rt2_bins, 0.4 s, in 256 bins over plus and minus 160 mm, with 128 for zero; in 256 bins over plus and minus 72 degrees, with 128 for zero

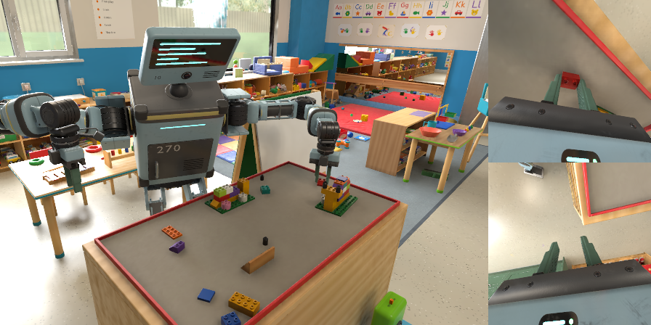R 419 -369 168, 1 0 -100, 92 39 0, 42. L 383 507 28, 1 0 -100, 66 75 0, 30. Base. Camera 1383 -243 598, -85 35 -38, 37 93 2

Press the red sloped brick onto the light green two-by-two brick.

0 128 128 128 128 128 128 157 130 88 160 128 128 123 255 128 128 128
